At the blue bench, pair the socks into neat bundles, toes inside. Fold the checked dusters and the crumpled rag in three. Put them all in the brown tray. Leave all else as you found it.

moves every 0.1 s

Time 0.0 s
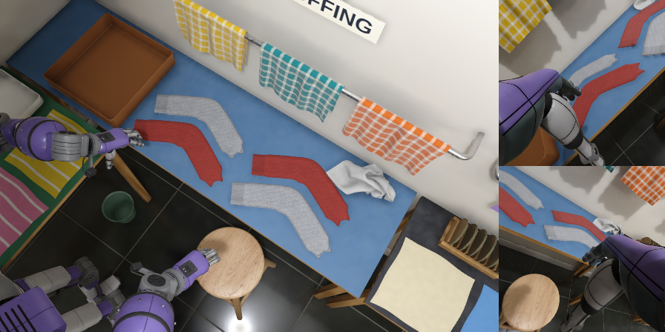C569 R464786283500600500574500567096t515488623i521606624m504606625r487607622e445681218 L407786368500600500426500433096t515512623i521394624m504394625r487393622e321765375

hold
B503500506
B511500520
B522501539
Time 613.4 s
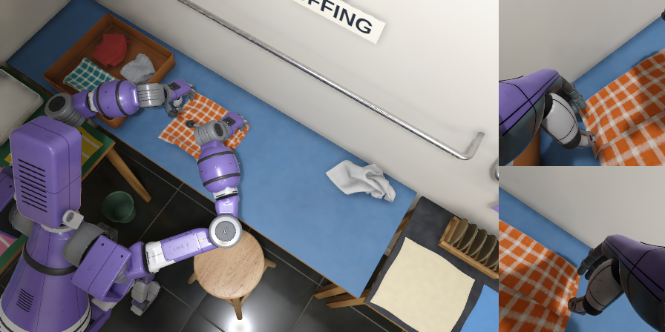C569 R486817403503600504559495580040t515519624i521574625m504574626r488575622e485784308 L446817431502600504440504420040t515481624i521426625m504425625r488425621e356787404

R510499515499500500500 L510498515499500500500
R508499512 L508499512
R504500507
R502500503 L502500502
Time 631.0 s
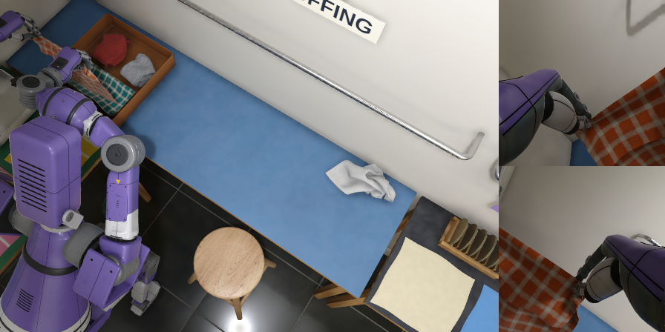C569 R373764433517588544537453580000t516541624i520555626m501551625r488547622e418749353 L332763462525589539449546427000t516460625i521448626m506450626r488453622e268780384

R499508499501500503500e505501500 L500499499502500503500
R500508499501500503500e505499499 L500499499502500503500
R500507499501500504500e505498498 L500499498501500504500
R500507499500500504500e504498498 L500500498501500504500
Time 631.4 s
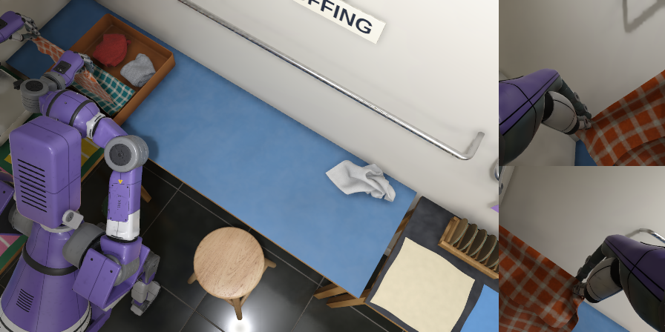C569 R372768433513588545540454579000t516541624i520555626m501551625r488547622e420749353 L331763461521589541447546428000t516460625i521448626m506450626r488453622e268779384

R499507499500500504500e503497498 L500499499502500503500
R499505499 L499499499
L499500500500500501500
hold
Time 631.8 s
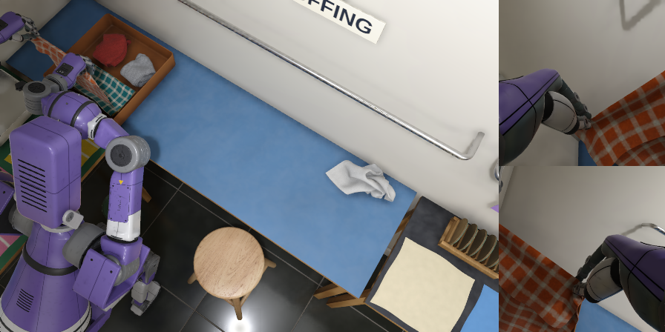C569 R372770433510589545541455579000t516541624i520555626m501551625r488547622e421748352 L331763461518588543446545429000t516460625i521448626m506450626r488453622e268779384

hold
hold
L500501499
R499504498 L499504497
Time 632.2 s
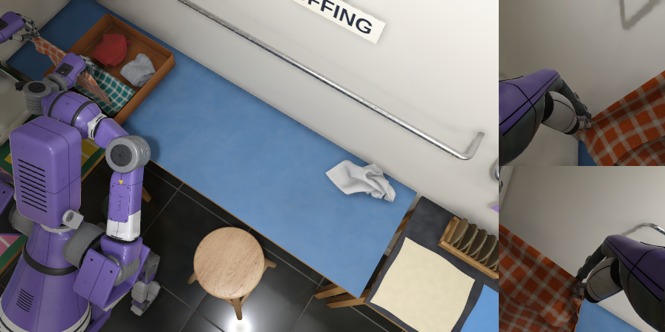C569 R372770433510589545541455579000t516541624i520555626m501551625r488547622e421748352 L331763461518589542446545429000t516460625i521448626m506450626r488453622e268779384

R499509497499500500500 L499509496499500501500
R503514502 L503514502
R507516509499500501500 L507517510499500501500
R511516515498501501500 L512516516498501501500
